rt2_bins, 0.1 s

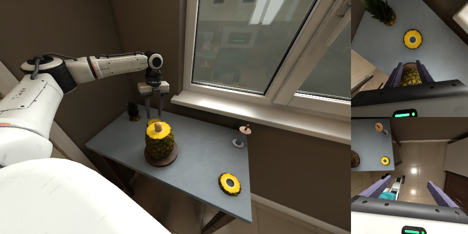R 402 -282 413, 0 0 -100, 0 -100 0, 128. L 477 389 146, -10 5 -99, 84 -53 -11, 48. Base. Head 33 40. Camera 142 46 524, 65 41 -64, 54 -84 0

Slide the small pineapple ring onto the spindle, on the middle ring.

0 128 128 128 128 128 128 0 134 136 114 127 128 122 169 128 128 128 128 128
